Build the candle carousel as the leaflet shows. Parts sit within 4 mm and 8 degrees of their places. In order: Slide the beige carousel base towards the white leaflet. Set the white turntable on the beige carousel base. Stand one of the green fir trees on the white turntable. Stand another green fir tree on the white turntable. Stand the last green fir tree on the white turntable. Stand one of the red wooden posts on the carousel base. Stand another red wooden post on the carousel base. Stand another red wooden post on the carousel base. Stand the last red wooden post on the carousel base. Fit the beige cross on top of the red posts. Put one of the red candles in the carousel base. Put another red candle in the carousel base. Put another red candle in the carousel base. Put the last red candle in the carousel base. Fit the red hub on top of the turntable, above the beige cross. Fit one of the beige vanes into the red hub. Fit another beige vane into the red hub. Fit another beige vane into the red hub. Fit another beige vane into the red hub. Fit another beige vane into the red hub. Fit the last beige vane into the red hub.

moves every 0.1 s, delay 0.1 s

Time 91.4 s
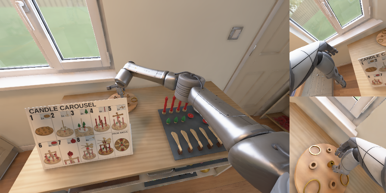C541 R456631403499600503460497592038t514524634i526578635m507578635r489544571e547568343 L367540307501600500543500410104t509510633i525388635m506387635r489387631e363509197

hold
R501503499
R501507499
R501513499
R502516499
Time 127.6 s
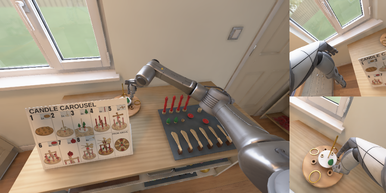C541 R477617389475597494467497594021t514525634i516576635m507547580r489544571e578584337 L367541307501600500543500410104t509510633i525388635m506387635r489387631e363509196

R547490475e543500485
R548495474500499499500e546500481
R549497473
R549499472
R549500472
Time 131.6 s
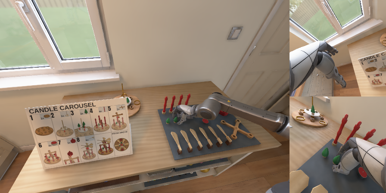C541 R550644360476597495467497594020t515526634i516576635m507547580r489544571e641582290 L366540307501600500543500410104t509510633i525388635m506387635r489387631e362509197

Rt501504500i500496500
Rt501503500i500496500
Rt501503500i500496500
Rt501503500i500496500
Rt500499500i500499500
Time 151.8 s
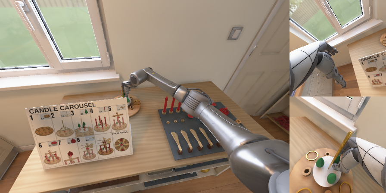C541 R463632404478597490450498587014t515530634i516570636m507549567r489547560e559587338 L367541307501600500543500410104t509510633i525388635m506387635r489387631e363509196

Rt499495500i500506500m500500502r500498505
Rm500499508
Rt500499500m500500506r500499506
Rm500501505r500499506
Rt500501500i500500499m500501504
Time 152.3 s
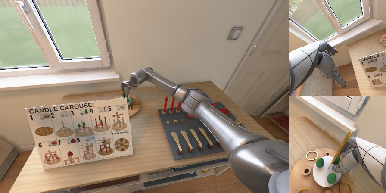C541 R463632404478597490450498587021t514525634i516576636m507548574r489545566e559587338 L367541307501600500543500410104t509510633i525388635m506387635r489387631e363509196

R501497499m500500502r500499503
R501493499m500500502
R501486499m500500502
R501479499r500500501
R505473498
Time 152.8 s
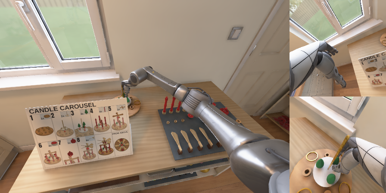C541 R463630404478597490450498587021t514525634i517576635m507548578r489544571e559586338 L367541307501600500543500410104t509510633i525388635m506387635r489387631e363509196

R511470496501500499500m500499501
R520470492m500499501
R529471487501499498500m500499501
R538474484502499497500e535492498
R543477483502500497500m500500501e539494495
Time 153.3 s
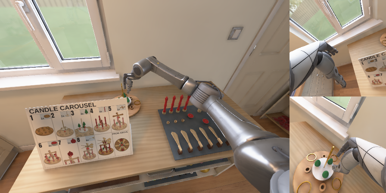C541 R471615401480598492450497587020t514525634i517576635m507547579r489544571e569579340 L367541307501600500543500410104t509510633i525388635m506387635r489387631e363509196

R546481482501500496500e542493492
R548485481501500496500e542492490
R549488481502500496500e543493487
R550491480502499496500e542493485
R549492480501499495500e541492483
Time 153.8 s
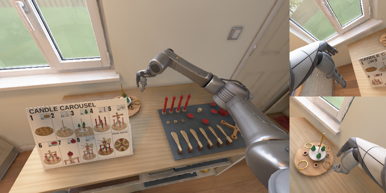C541 R493606393485599496450496587020t514525634i517576635m507547580r489544571e593575336 L366541307501600500543500410104t509510633i525388635m506387635r489387631e363509196

R550493481501500495500e541491480
R550494482502500495500e541491477
R550496481502500496500
R545500483501500496500
R537504486501500496500
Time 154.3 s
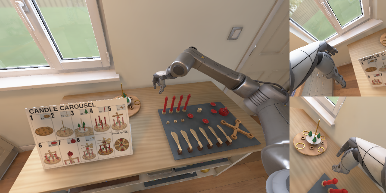C541 R522602383494600502450495586020t514525634i517576635m507547580r489544571e616570324 L366541307501600500543500410104t509510633i525388635m506387635r489387631e363509197

R525507490
R513507495
R505506498500500499500
R502502499
hold
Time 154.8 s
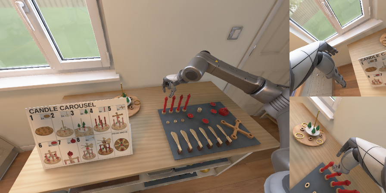C541 R533605379497600503450496586020t514525634i517576635m507547580r489544571e625568317 L366541307501600500543500410104t509510633i525388635m506387635r489387631e362509197

hold
hold
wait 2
R499500499
hold
hold
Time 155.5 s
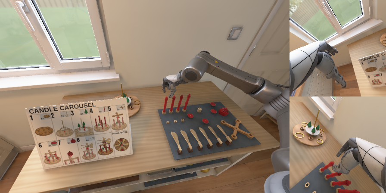C541 R533605379498600503450496586020t514525634i517576635m507547580r489544571e625568317 L366541307501600500543500410104t509510633i525388635m506387635r489387631e363509197

hold
R501502499t501502500i500498500
R501506499t500504499
R501512499t501508498i501494499m500500498r500500498
R501516499t500501500i500499500m499500500r500499500
R501517498t500501500i500499500m499500500r500499500
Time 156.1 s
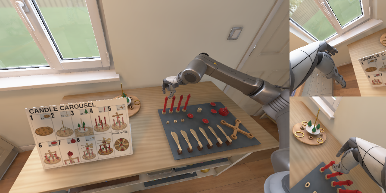C541 R534608379498600503450496586015t515530633i517574635m507547580r489544571e625569316 L366541307501600500543500410104t509510633i525388635m506387635r489387631e363509197

R501514498t500504499i500496499m500500499r500500499
R500509499t499498500i499501500m500500501r500501500
R500505499i499501501
Ri499502501m500500501r500500501
hold
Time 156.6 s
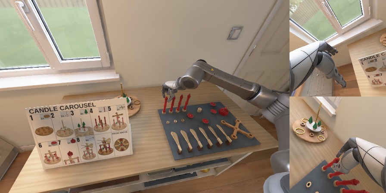C541 R534615378498600503450496586015t515529633i517574635m506547580r489544571e625573315 L366541307501600500543500410104t509510633i525388635m506387635r489387631e363509197

hold
Rt500502501i500496500
Rt500504501i500495500
Rt501504500i500494500
Rt501505500i500494500
Rt501505500i501494500
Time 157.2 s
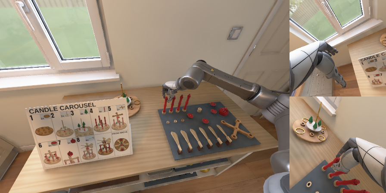C541 R534615378498600503450496586012t515531635i516570636m507547580r489543571e625573315 L366541307501600500543500410104t509510633i525388635m506387635r489387631e363509197

Ri501494500
Rt500501499i500497499
Rt501506498i501493498m500500499r500500499
Rt501511496i501490496m500500496r500500497
Rt501513496i501489496r500500497
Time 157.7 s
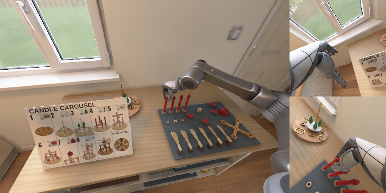C541 R534615378498600503450496586007t516533634i517564636m507547580r489543571e625573315 L366541307501600500543500410104t509510633i525388635m506387635r489387631e363509197

R501498499t501512497m500500497r500500497
R501496499t501512497i502489497m500500497r500500497
R501491499t501512497m500500497r500500497
R500486499t501512497m500500497r500500497
R499481500t501512497m500500497r500501497
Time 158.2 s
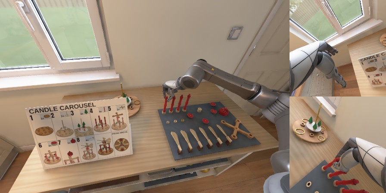C541 R534614378498600503450496586005t516535634i517564636m507547574r489544566e625572315 L366541307501600500543500410104t509510633i525388635m506387635r489387631e363509197

R498477500
R493474503t501512497m500500497r500501497
R485474506
R476477509t501512497m500500497r500501498
R468480513
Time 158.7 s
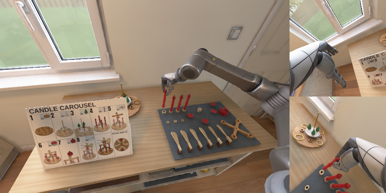C541 R530602380498600503450496586005t516535634i517564636m507547570r489545561e622567320 L366541307500600500543500410104t509510633i525388635m506387635r489387631e362509197

R462484517t501511497m500501498r500502499e462501528
R457489521
R454492524
R454494526
R455496527
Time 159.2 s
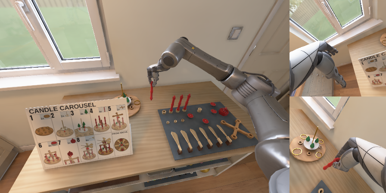C541 R508594390498600503450497586006t516535634i517564636m507548568r489547560e600565334 L366541307500600500543500410104t509510633i525388635m506387635r489387631e363509197

R455498529
R455499529
R455500529
R455502525e447498508
R455504520e446499505
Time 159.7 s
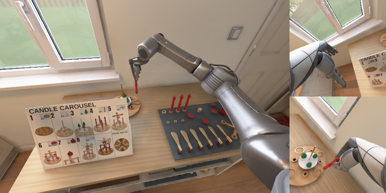C541 R483594406498600502450497586006t516535634i517564636m507548568r489547560e572562343 L366541307500600500543500410104t509510633i525388635m506387635r489387631e363509196

R455507511e449499502
R456510502
R461514495
R467517491
R475518488501500501500
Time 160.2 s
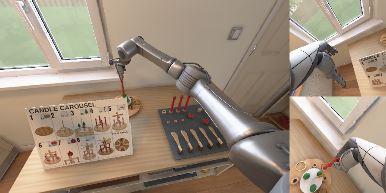C541 R458599410498600503450497586006t516535634i517564636m507548568r489547560e547561344 L367541307501600500543500410104t509510633i525388635m506387635r489387631e363509196

R482515488
R489512490
R495508494
R499504497
hold
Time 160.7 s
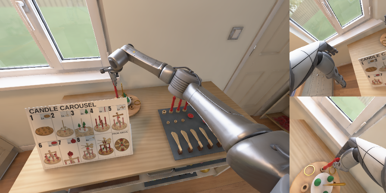C541 R449607405498600503450496586006t516535634i517564636m507548568r489547560e541564342 L367541307501600500543500410104t509510633i525388635m506387635r489387631e363509196

hold
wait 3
R502498499
hold
hold
hold
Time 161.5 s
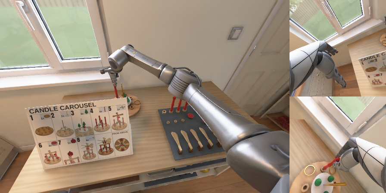C541 R449607405498600503450496586006t516535634i517564636m507548568r489547560e541564342 L367541307501600500543500410104t509510633i525388635m506387635r489387631e363509196

R502500499
R502501499
R502503499
R501504500
R501506500
R501507499
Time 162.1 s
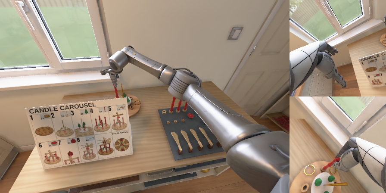C541 R449609406498600503450496586006t516535634i517564636m507548568r489547560e541565342 L367541307501600500543500410104t509510633i525388635m506387635r489387631e363509196

R502507499
R502506499
R501504499
hold
R501500499
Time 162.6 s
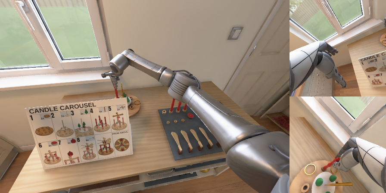C541 R449613406498600503450496586006t516535634i517564636m507548568r489547560e541567342 L367541307501600500543500410104t509510633i525388635m506387635r489387631e363509196

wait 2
Rt503512496
Rt502509497i501492497
Rt501503499i500497499
Rt500499500i500501500
hold
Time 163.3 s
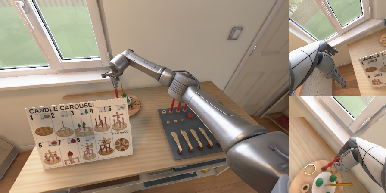C541 R449613406498600503450496586006t516534634i517565636m507548568r489547560e541567342 L367541307501600500543500410104t509510633i525388635m506387635r489387631e363509196

Rt500499500i500501500
Rt500499500
Rt500497500i500503500
Rt499494500i499507500m500499503r500498503
Rt499496500m500499505r500497507
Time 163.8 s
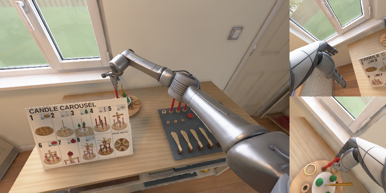C541 R449613406498600503450496586010t515532634i517567636m507548568r489547560e541567342 L367541307501600500543500410104t509510633i525388635m506387635r489387631e363509196

Rt500499500i499503500m500497506r500497507
Rm500500507r500499506
Rr500500504
R502498498m500501504r500500503
R502495498r500500502
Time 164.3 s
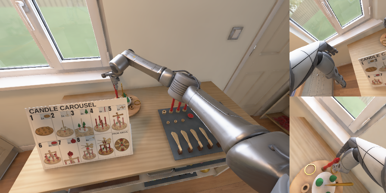C541 R449613406498600503450496586015t515529634i516573636m507546576r489544568e541567342 L367541307501600500543500410104t509510633i525388635m506387635r489387631e363509196

R501490499m500500502
R501482499m500500502e496495500
R502474499
R505469498
R510466497
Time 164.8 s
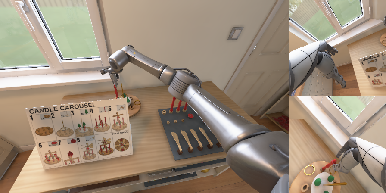C541 R449606406497600503450496586015t515529634i516573636m507547580r489544571e541565342 L367541307501600500543500410104t509510633i525388635m506387635r489387631e363509196

R521470495500501500500
R533476493500502500500
R544485491500502500500
R551493489499502500500e546507500
R555498487499502500500e549510497
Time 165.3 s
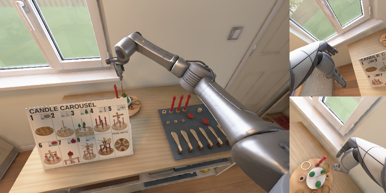C541 R463592403497600504452495587015t515529634i516573636m507547580r489544571e556559345 L367541307501600500543500410104t509510633i525388635m506387635r489387631e363509196

R555501487499503500500e550508494
R555502486e549507491
R555502485499502499500e549505488
R555502484499503499500e549504485
R555503484499503500500e546503483
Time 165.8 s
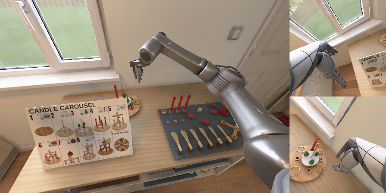C541 R492592397497600504455495589015t515529634i516573636m507547580r489544571e584563341 L366541307501600500543500410104t509510633i525388635m506387635r489387631e363509196

R555503483499503500500e548502479
R554503482499503500500e545501477
R554505483499503499500e544502474
R553508483499503499500
R552512483499503500500
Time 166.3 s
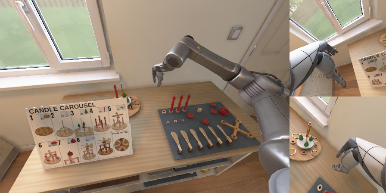C541 R520594388498600505461495592015t515529634i516573636m507547580r489544571e610564329 L366541307501600500543500410104t509510633i525388635m506387635r489387631e363509196

R549517484499502500500
R541519487500502500500
R532519489500502500500
R519515493
R509510497
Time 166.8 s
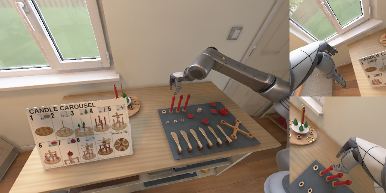C541 R544603381498600505465495593015t515529634i516573636m507547580r489544571e629564313 L366541307501600500543500410104t509510633i525388635m506387635r489387631e362509197

R503505499
hold
hold
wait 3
R500499499
R499499499
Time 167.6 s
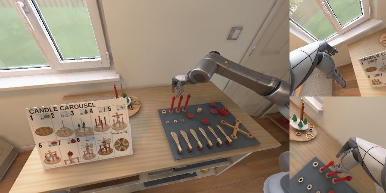C541 R546606381498600504465495594015t515529634i516573636m507547580r489544571e631565311 L366541307501600500543500410104t509510633i525388635m506387635r489387631e363509197

hold
hold
hold
R501502499t500499500i500501499
R501506499
R501512499500501499500i500501500
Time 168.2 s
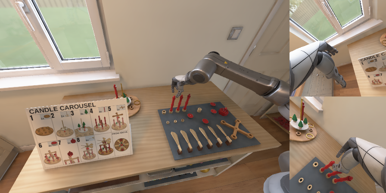C541 R546607381498600504465495594015t515528634i516573635m507547580r489544571e631565311 L366541307501600500543500410104t509510633i525388635m506387635r489387631e363509197

R501516499
R500516498
R500514498
R500509499
R500504499
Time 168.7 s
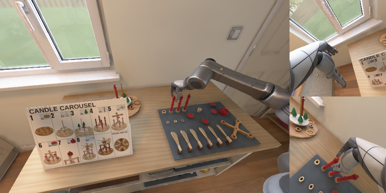C541 R546615380499600504466496594017t515528634i516574636m507547580r489544571e631568310 L366541307501600500543500410104t509510633i525388635m506387635r489387631e363509197

hold
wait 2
Rt501504500i500496500
Rt501505500i500494500
Rt501505500i500494500
Rt501504500i501494500
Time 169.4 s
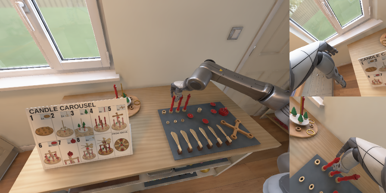C541 R546616380499600504466496594012t515531634i516571636m507547580r489544571e631569310 L366541307501600500543500410104t509510633i525388635m506387635r489387631e363509197

Rt501504500i501494500
Rt501504500i501494500
Rt500502499i500496498
Rt501507498i501492497m500500498r500500498
Rt501511496i502489496m500500496r500500497
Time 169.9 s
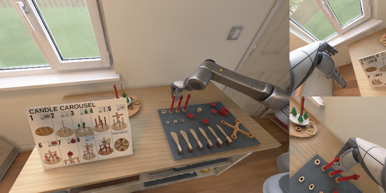C541 R546616380499600504466496594006t516534635i517565636m507547580r489544571e631569310 L366541307501600500543500410104t509510633i525388635m506387635r489387631e363509197

Rt501512497r500500497
R501498499t501512497i501489497m500500497r500500497
R501496499t501511497m500500497r500500497
R500492499t501511497i501488496m500500497r500500497
R500487499t501511497m500500497r500501497
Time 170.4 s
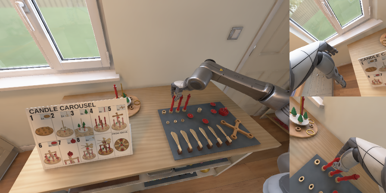C541 R546615380499600504466496594005t516535634i517565636m507547575r489544566e631569310 L366541307501600500543500410104t509510633i525388635m506387635r489387631e363509197

R500481499t501511497m500500497r500501497
R499476500
R495474502t501511497m500500497r500501497
R489473504
R481476507
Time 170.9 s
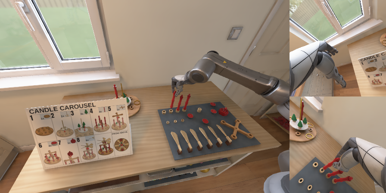C541 R545605381499600504466495594005t516535634i517564636m507547571r489545562e630564312 L366541307500600500543500410104t509510633i525388635m506387635r489387631e363509197

R473480511t501511497m500501498r500501499
R466484514t501511497
R460489517t501511497
R456494518t501511497e457507531
R454497519t501511497
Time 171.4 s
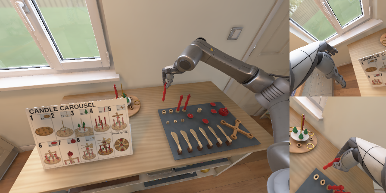C541 R529595388499600504466496594006t516535634i517564636m507548568r489546560e616562325 L366541307500600500543500410104t509510633i525388635m506387635r489387631e363509197

R453500519t501511497
R453502519t501511497
R453503519t501511497
R454505519t501511497
R455508518t501511497i502489497
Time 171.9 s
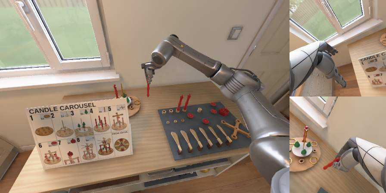C541 R503596398499600503466497594006t516535634i517564636m507548568r489547560e591564339 L366541307500600500543500410104t509510633i525388635m506387635r489387631e363509196

R456511517t501511497e452506511
R460513516t501512496e455506508
R467515514t501511496e463508504
R474515511t501511497
R482514508t501511497
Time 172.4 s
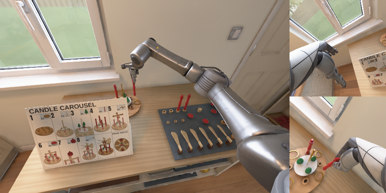C541 R480602407499600503466497594005t516535634i517565636m507548568r489547560e567565343 L366541307501600500543500410104t509510633i525388635m506387635r489387631e363509196

R489511505t501511497
R495507502t501511497
R499504500t501511497
Rt501511497
Rt501511497
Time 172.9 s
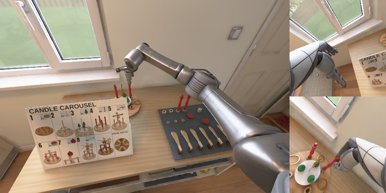C541 R473607410499600504466496594005t516535634i517565636m507548568r489547560e560567343 L367541307501600500543500410104t509510633i525388635m506387635r489387631e363509196

Rt501511497
Rt501511497
Rt501511497
Rt501511497
R502499499t501511497
Rt501511497
Rt501511497
Rt501511497
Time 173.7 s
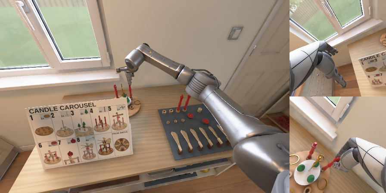C541 R473607410499600504466496594005t516535634i517565636m507548568r489547560e560567343 L367541307501600500543500410104t509510633i525388635m506387635r489387631e363509196

Rt501511497
Rt501511497
hold
R500500500
R500502501
R500504501
R501505499
R501506498
R502507498
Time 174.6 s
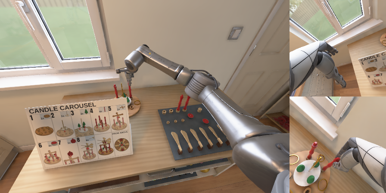C541 R473609410499600504466496594005t516535634i517565636m507548568r489547560e560568343 L367541307501600500543500410104t509510633i525388635m506387635r489387631e363509196

R502506498
R502503498
R501501498
hold
R501500499
